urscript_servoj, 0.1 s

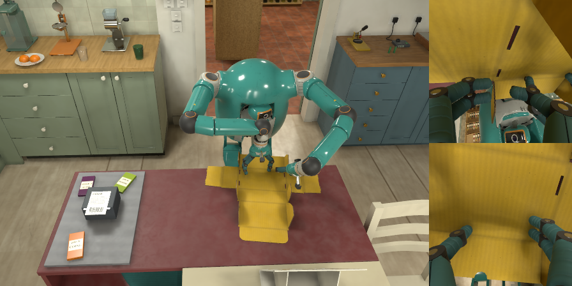R joints 104 43 -75 112 -93 88 -2, 415 -25 19, 5 -1 -100, 5 -100 1, 91, tips 0 -55 145, 12 53 147, -12 54 146. L joints 107 45 -91 71 -43 97 -47, 445 98 32, -65 -18 -74, 5 -98 19, 25, tips 0 22 130, 12 -20 130, -12 -20 130. Torso joints 432. Base. Camera 1515 -277 1113, -76 4 -64, 5 100 0
servoj([1.8200, 0.7539, -1.3143, 1.9544, -1.6152, 1.5286, -0.0276]) # right
rq_move(71) # right
set_thumb([0.000, -0.055, 0.145]) # right
set_index([0.012, 0.053, 0.147]) # right
set_middle([-0.012, 0.054, 0.146]) # right
servoj([1.8632, 0.7893, -1.5918, 1.2321, -0.7572, 1.6866, -0.8212]) # left
rq_move(205) # left
set_thumb([0.000, 0.022, 0.130]) # left
set_index([0.012, -0.020, 0.130]) # left
set_middle([-0.012, -0.020, 0.130]) # left
set_torso([0.432])
set_base([0.000, 0.000, 0.0000])

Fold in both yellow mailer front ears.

servoj([1.7938, 0.7671, -1.3229, 1.9698, -1.6427, 1.4983, -0.0342]) # right
rq_move(77) # right
set_thumb([0.000, -0.052, 0.145]) # right
set_middle([-0.012, 0.053, 0.148]) # right
servoj([1.8761, 0.7691, -1.5869, 1.1710, -0.7554, 1.7281, -0.8428]) # left
rq_move(204) # left
set_index([0.012, -0.021, 0.131]) # left
set_middle([-0.012, -0.021, 0.130]) # left
set_base([0.000, 0.000, -0.0001])
